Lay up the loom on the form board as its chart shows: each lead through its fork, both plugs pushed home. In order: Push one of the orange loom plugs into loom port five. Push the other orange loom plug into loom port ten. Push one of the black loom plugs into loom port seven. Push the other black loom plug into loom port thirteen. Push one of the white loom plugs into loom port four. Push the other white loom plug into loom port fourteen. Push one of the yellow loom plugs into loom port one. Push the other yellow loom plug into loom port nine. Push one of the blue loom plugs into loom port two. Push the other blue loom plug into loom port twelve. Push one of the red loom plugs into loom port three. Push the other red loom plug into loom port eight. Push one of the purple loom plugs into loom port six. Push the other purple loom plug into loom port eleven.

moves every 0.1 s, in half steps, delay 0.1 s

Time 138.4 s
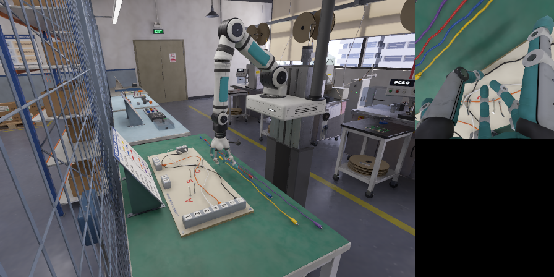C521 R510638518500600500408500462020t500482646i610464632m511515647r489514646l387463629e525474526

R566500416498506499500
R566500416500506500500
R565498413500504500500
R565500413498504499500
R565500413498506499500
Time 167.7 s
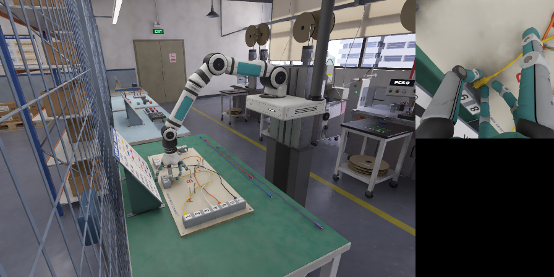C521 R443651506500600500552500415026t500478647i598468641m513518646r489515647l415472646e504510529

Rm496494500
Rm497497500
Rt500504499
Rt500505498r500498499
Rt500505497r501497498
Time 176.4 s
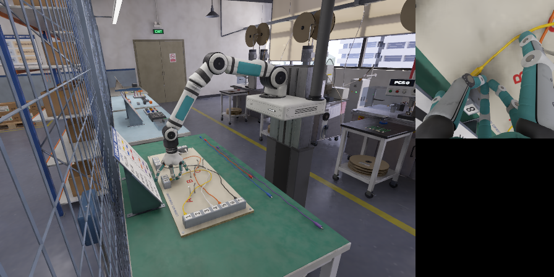C521 R444651507500600500555500417005t500493646i593470643m509512647r495507647l407470643e504509529

hold
Rt500490500m504506500r496506501
Rt500492501m502503500r496505500
Rr498503499
Rt500495500
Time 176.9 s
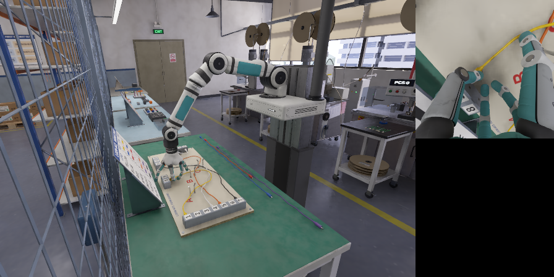C521 R444651507500600500555500417021t500482646i593470643m513518647r491513648l407470643e504509529

Rt500494500
Rt500494499
hold
Rt500499500
Rt500502501
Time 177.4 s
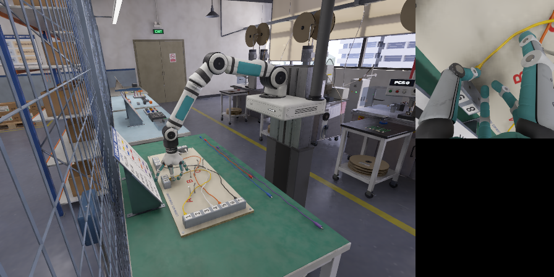C521 R444651507500600500555500417028t500474646i593470643m513518647r490515647l407470643e504509529

Rt500503501
Rt500505501
Rt500506501
Rt500506500
hold
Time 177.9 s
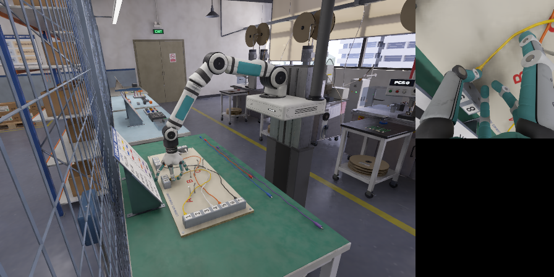C521 R444651507500600500555500417025t500479647i593470643m513518647r490515647l407470643e504509529

Rt500498500
Rt500493500
Rt500488500
Rt500487500
Rt500489500
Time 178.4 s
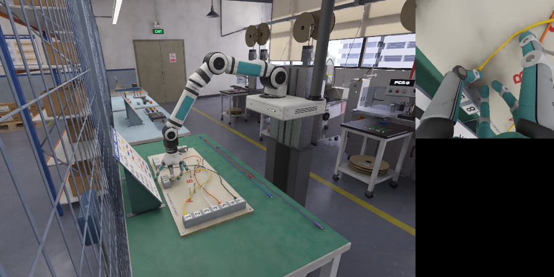C521 R444651507500600500555500417026t500477646i593470643m513518647r490515647l407470643e504509529

Rt500500501
R503496505t500507501
R506488514500498500500t500509500
R509486526500496500500
R510492535500492500500
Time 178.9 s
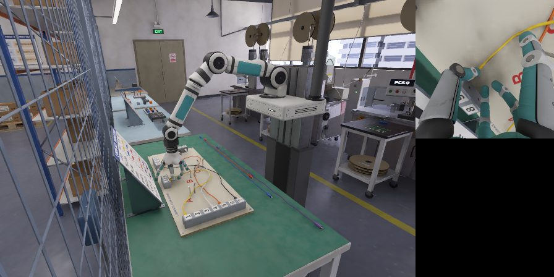C521 R445650508500600500556500417028t500475647i593470643m513518647r490515647l407470643e504507530

R511500537500490500500t500501500
R510502537500490500500
R508502530500492500500
hold
R503498505
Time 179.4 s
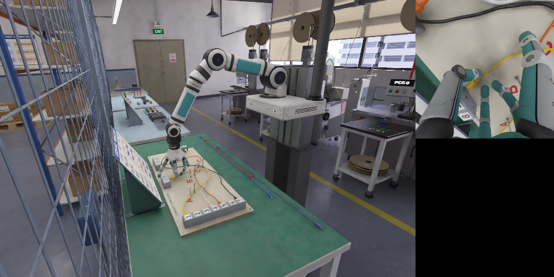C521 R447650516500600500562500422026t500477647i593470643m513518647r490515647l407470643e504504534

hold
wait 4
R501496503
hold
hold
hold
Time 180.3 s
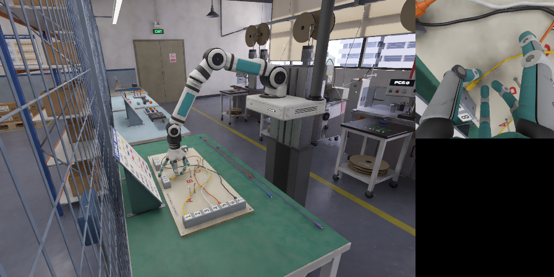C521 R447650517500600500562500422026t500477647i593470643m513518647r490515647l407470643e504504534

Rt500510501m496494500r504494500
hold
Rt500510501m496494500r504494500
Rt500508499m496494500r504495500
Rm496494500
Rm496494499
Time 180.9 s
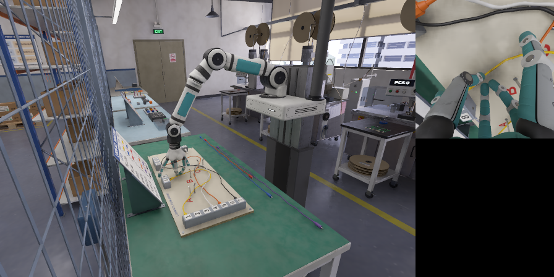C521 R447650517500600500562500422009t500488648i593470643m509512647r494509647l407470643e504504534

Rr501498499
Rr501499499
hold
hold
R501512503
R501524503m498499499
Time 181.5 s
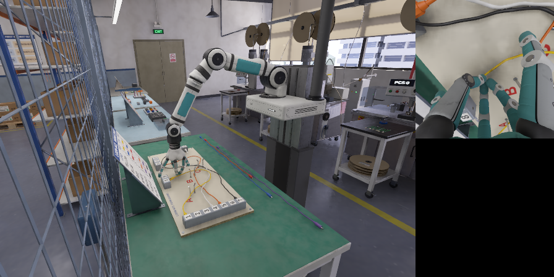C521 R447650517500600500562500422002t500492647i593470643m507507647r494506647l407470643e504504534

R509522505
R518512510
R527504515
R532500518
R530494518
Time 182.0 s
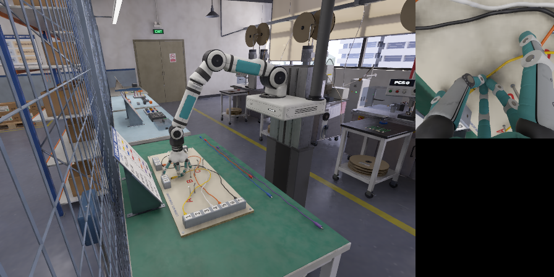C521 R451654519500600500562500422001t500492647i593470643m506507647r493506647l407470643e503506535

R525486514
R509464505
R490446493500498500500
R466444475500494500500
R449454463500492500500
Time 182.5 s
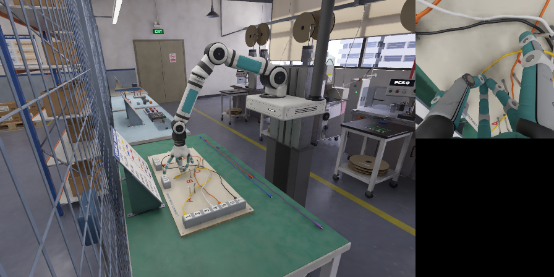C521 R452646520500600500563500422002t500492647i593470643m507507647r493506647l407470643e506498536

R451466464500492500500
R460472473500494500500
R478482485
hold
hold
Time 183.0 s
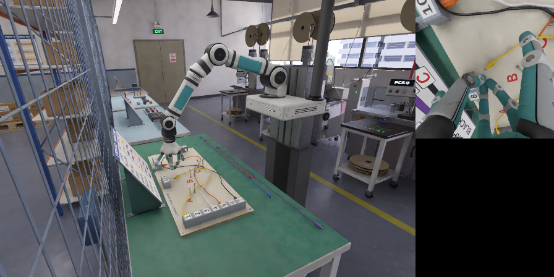C521 R442639512500600500567500426002t500492647i593470643m507507647r493506647l407470643e506499533

hold
R502498501500484500500t500497500i516495489m500502500r500503500l486495491
R503498499500470500500t500493500m502505500r498506500l485495490
R505498497500466500500t500490500i513496491m504507500r496509500
R505498497500468500500i508497494m504506499l490497492
R504498499498480499500i505498496
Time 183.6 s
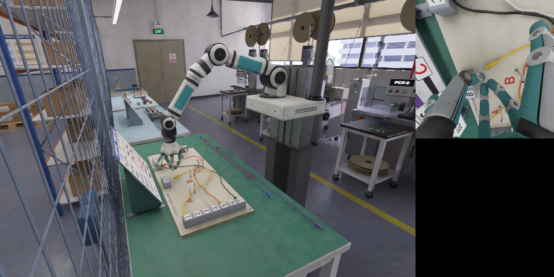C521 R442639511500600500579500439011t500486647i607465634m508511647r492510647l394466635e506499533

Ri504499497l495498496
hold
Ri501500499
R501500503500502500500
R508514509500514500500
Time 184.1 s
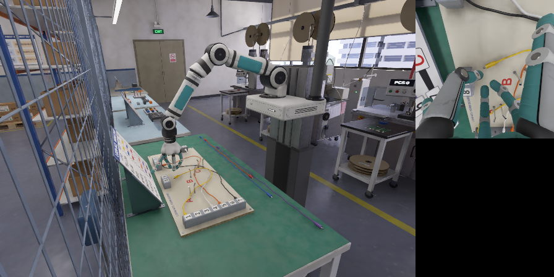C521 R443639511500600500584500446021t500482647i612464630m511515646r489515647l387463629e506499533

R514528517500526500500
R515534519500532500500
R516534517500532500500
R516538517500528500500
R514542515502524501500
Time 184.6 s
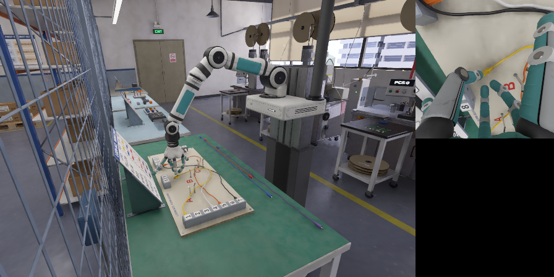C521 R446647515500600500568500427021t500482647i613463629m511515646r489515647l387463629e505502534

R510540509501514503500
R503530503
R501516503
hold
hold
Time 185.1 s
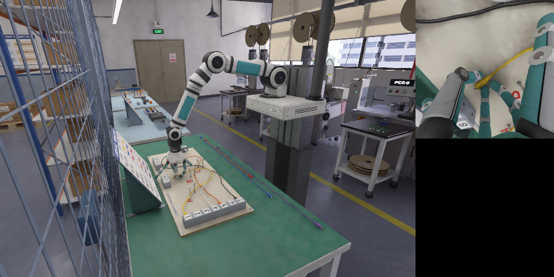C521 R447654516499600500561501421020t500482646i613463629m511515646r490515646l387463629e503508533

Rt500503500m498498500r501497500
Rt500505500m497497500r502496500
hold
Rm497497500r502497500
R504506501499500497500t500509494i498501502m496494495r505493495l501501501
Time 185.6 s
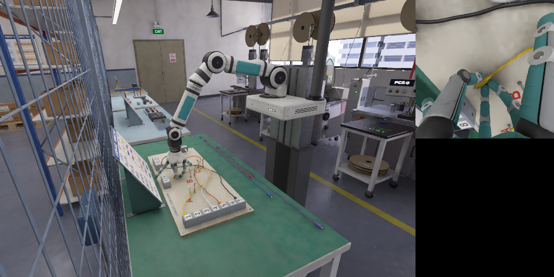C521 R447654516499600500561501421014t500486647i613463629m509512646r491513647l387463629e503508533

Rt500519487i494502505m491487490r510485489l504502504
R505496504t500522484m490485487r512483486l507503506
R505476504t500521485i494502505r511483487l506502505
R501470503t500522483i494502505m489484487r512482485l506502505
R502480501t500512492i494502505m492492493r508488491l506502505
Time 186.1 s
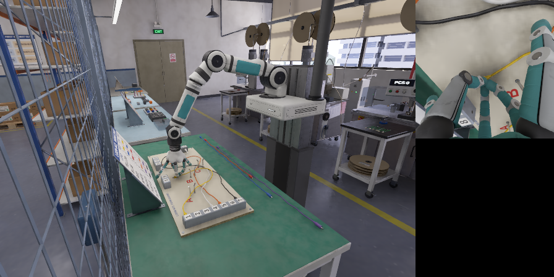C521 R447652516500600500561500421000t500496640i607466634m506505641r494506642l394466635e503506534

Rt500511492i494502504m491492493r509490491l506502505
Rt500489506i509497492m503508505r497506504l492497493
R499498502t500492506m501505505r498504504
Rt500500501i508497494m498500500r503498499l491497493
R501494503t500496502i504498496m501503502r500502501l495498495
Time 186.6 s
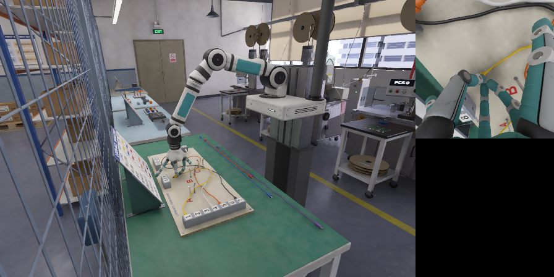C521 R447651516500600500561500421008t500489645i610464631m508510645r492510646l390464632e504504534

R501472503t500501499m499499499r502499499l498499498
R499452497500502500500t500508496i498501502m494494496r505494496l503501502
R499462491t500498501i502500498m500502501r499502501l499500499
R502486494t500503498i502500498m497497498r503497498l502501502
Rt500494503i504499496m501503502r499504502l497499498
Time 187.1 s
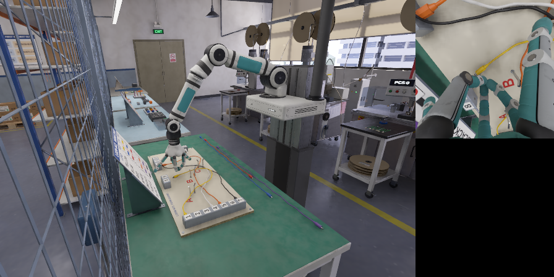C521 R447644515500600500561500421003t500492644i609465632m507508645r493507645l389464631e506499534

Rt500496503m500502502
R501488503500498500500t500491503i504498496m503507502r496507502
R503470503500494500500t500492502m503506501
R496466501500486500500
R487476496500478500500i504499496
